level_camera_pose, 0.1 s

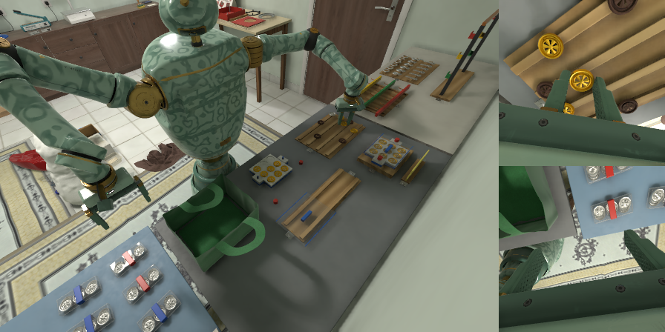R -367 525 343, 0 100 0, -73 0 -68, 110. L 422 696 923, 0 100 0, -100 0 3, 33. Base. Camera 741, -4 73 68, 100 6 0
R408631336500600500427500432110 L606674481500600500400500503033 B500500500

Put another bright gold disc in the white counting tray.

L594672475500600500400500503029
